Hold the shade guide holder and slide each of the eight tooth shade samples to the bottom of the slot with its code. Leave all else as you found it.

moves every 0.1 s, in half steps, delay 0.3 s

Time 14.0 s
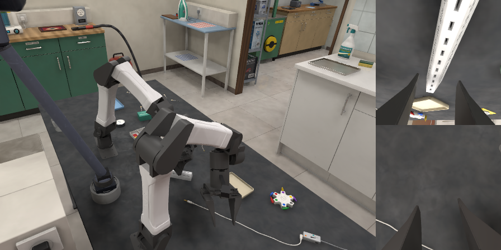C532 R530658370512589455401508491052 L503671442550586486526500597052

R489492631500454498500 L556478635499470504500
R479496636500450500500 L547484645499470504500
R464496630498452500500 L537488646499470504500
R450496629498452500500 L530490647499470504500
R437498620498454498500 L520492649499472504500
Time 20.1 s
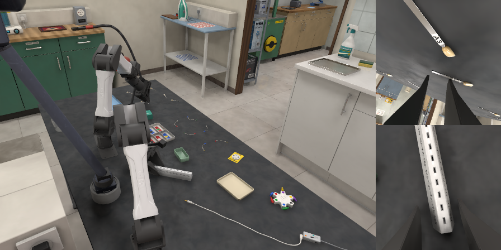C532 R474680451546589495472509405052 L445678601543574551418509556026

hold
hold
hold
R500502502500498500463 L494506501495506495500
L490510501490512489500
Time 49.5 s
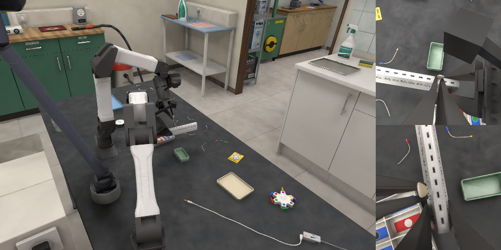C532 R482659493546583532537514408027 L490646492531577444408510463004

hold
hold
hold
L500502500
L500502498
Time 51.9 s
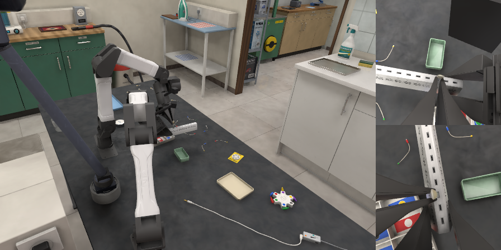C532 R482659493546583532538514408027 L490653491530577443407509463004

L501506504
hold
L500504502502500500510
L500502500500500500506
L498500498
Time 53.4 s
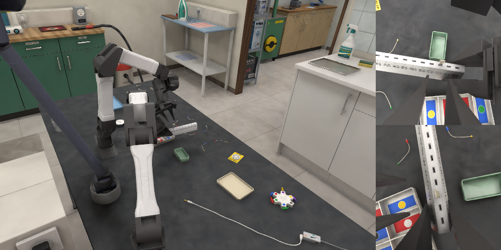C532 R482659493546583532538514408027 L487651499530578445407513466026

L477514606544536467500
L467516608546536471500
L459520609547536475500
L454526612545536477500
L448528615546538481500
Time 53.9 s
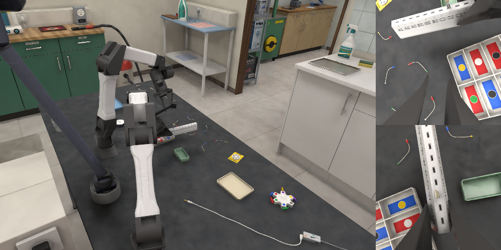C532 R482659493546583532538514408027 L482653525541583463411546504026

L441528620548538483500
L432526619549538487500
L425526620551540491500
L420524619550540497500
L416524615548540499500
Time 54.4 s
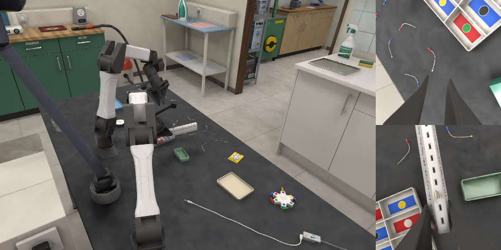C532 R482659493546583532538514408027 L471658549546587480425550543026

L415522609547538503500
L414522603545538506500
L423526584537532507500
L439532564527524508500
L463532536517514506500
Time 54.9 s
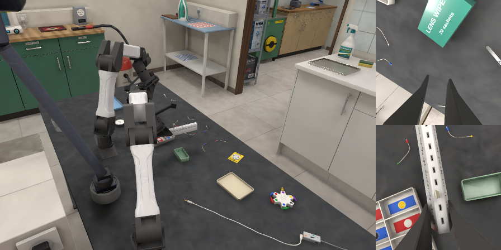C532 R482659493546583532538514408027 L450664577544590502448524582026

L484530516
L495522505
hold
hold
hold
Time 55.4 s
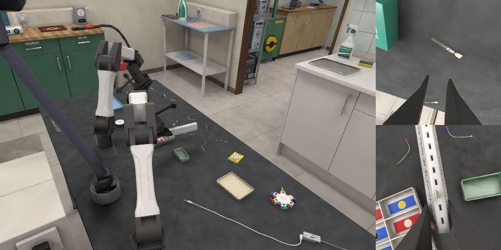C532 R482659493546583532538514408027 L442669585542590509457511589026

L501514504501502490500
L503526504501504478500
L505536503501504467500
L504540501505504463500
L504536501504504471500
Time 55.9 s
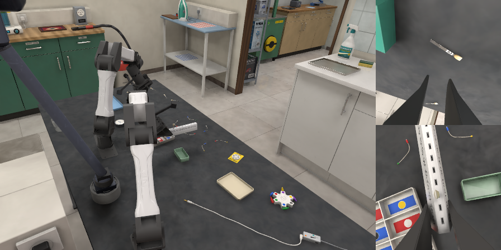C532 R482659493546583532538514408027 L442672586547588508458514590026

L504528501504502483500
L500520502
L498516500
L492510497
L481504493
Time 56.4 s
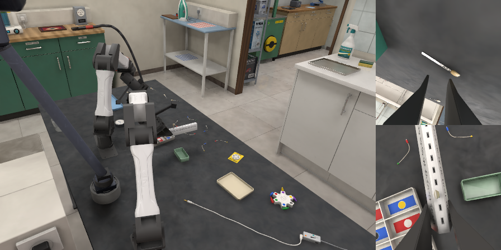C532 R482659493546583532538514408027 L442679586563578509463519591026

L465504485
L452504475
L448506465497500505500
L452508461
L459510453
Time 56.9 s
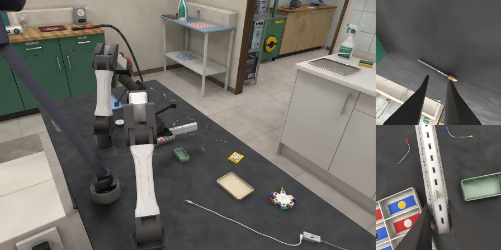C532 R482659493547583532538514408027 L438680584565576510464519591026

L466510448495498507500
L475510441
L485508436
L496506432
L503504435489498508500
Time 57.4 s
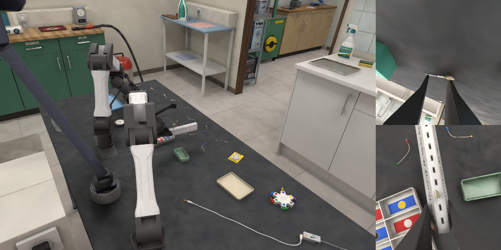C532 R482659493547583532538514408027 L431680577565575512464517592026

L504498457496498515500
L502490486507498521500
L499484510518498524500
L501480522524498523500
L501480524523500521500
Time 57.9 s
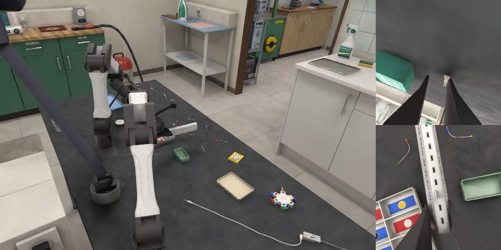C532 R482659493547583532538514408027 L432679569559580513463512592026

L501484520518500516500
L500490512
L499494506505498505500
hold
hold
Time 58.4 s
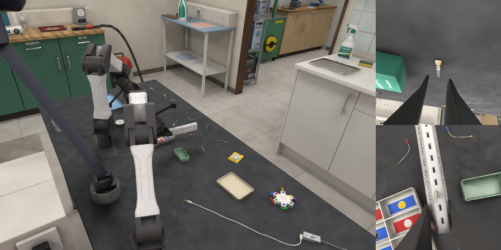C532 R482659493547583532538514408027 L432676573548584525463493593026

L500502502503492495492
L502506500505482493500
L506512497506476489500
L506516497506474489500
L504518497505480491500
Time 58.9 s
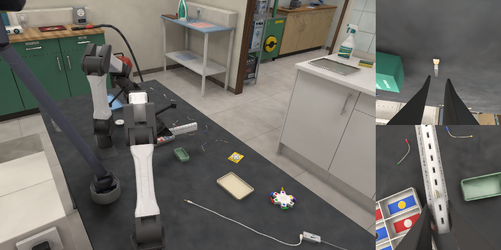C532 R482659493547583532538514408027 L432676573547584528460492591018

L500518500
L500516502
L498512502
L498508502
hold
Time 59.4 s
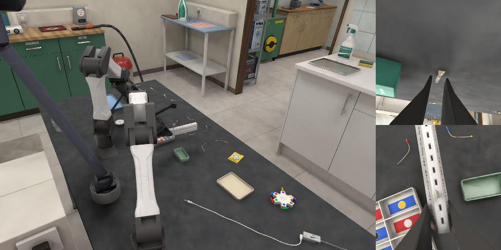C532 R482659493547583532538514408027 L433680572548579538447492584018

hold
L498506502500498502488
hold
hold
hold
hold
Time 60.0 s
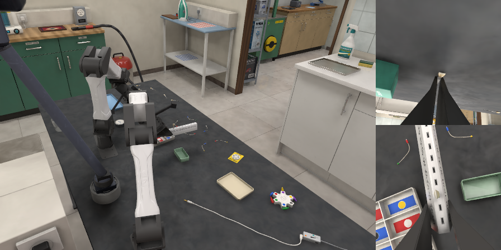C532 R482659493547583532538514408027 L433680573548579539447491584004

hold
L497496496
L498484498
L498468498
L502452500498498500500
L521440489489496494500
L545432477478492487500
L574436455461486479500
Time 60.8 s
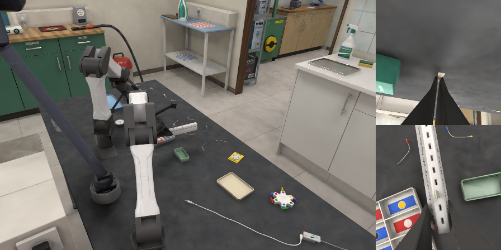C532 R482659493547583532538514408027 L433676573548579538447492584004

L591442434448482477500
L600448421438478479500
L599452417437476483500
L597456415436476489500
L590456412434476493500
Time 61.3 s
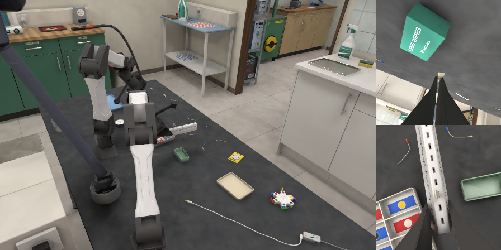C532 R482659493547583532538514408027 L448662564555581522439520577004

L584456411435476497500
L578452410436478503500
L572450413437478509500
L568448415436476515500
L564452414436476519500
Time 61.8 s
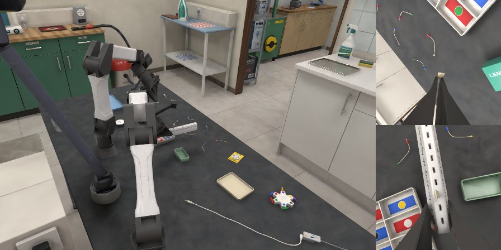C532 R482659493547583532538514408027 L469652544559580492430556543004

L562454412439476523500
L558456411442478529500
L555456409444478532500
L553462409445478538500
L554472411447478540500
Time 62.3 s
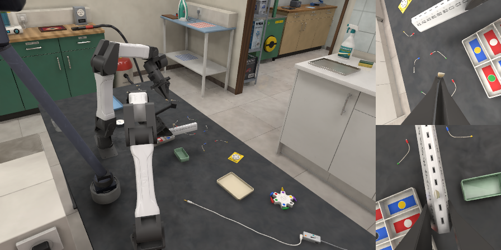C532 R482659493547583532538514408027 L485641525553577463417556499004

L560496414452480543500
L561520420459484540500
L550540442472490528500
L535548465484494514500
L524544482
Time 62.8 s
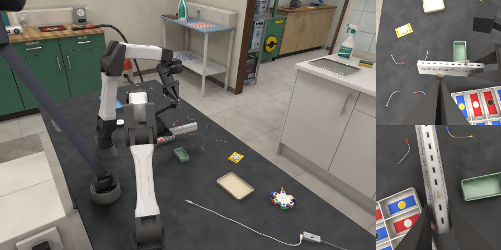C532 R482659493547583532538514408027 L497635506540571442408526469004

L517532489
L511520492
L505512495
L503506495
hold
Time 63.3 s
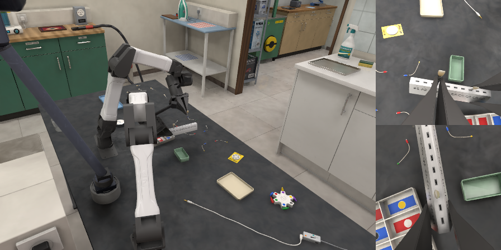C532 R482659493547583532538514408027 L505645498534568435408510463004

hold
hold
L502502500492500497500
L502502502485500492500
L502502500478502489500
L500500500478502489500
